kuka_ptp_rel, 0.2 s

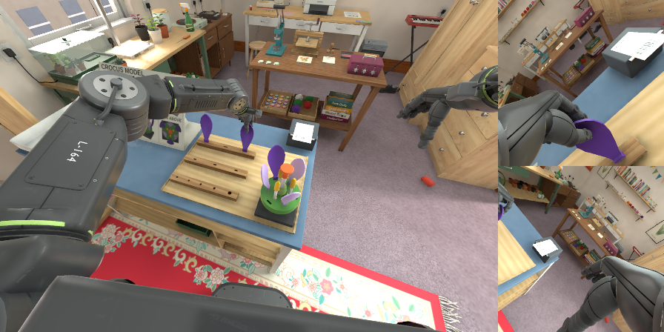R joints -9 122 17 120 -86 50 -134, 476 -310 331, 0 0 -100, 100 0 0, 81, tips 13 -10 103, 18 89 104, 3 90 105, -11 90 102, -24 88 86. L joints 96 16 -119 63 87 -42 41, 677 79 125, -8 2 -100, -97 23 8, 1, tips 13 -32 105, 20 -45 106, 5 -45 106, -8 -34 55, -18 -33 50. Torso joints 735. Base. Head 7 52. Camera 129 8 588, 61 8 -79, 12 -99 0

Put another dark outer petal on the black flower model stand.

L: PTP_REL {A1 0.17, A2 0.05, A3 0.08, A4 0.11, A5 0.06, A6 -0.17, A7 -0.03}
L: GRIP(0.0)
L: SET_thumb({thumb_x 1.0, thumb_y -4.3, thumb_z -2.5})
L: SET_index({index_x -0.6, index_y 0.5, index_z -1.4})
L: SET_middle({middle_x 0.0, middle_y 0.4, middle_z -1.7})
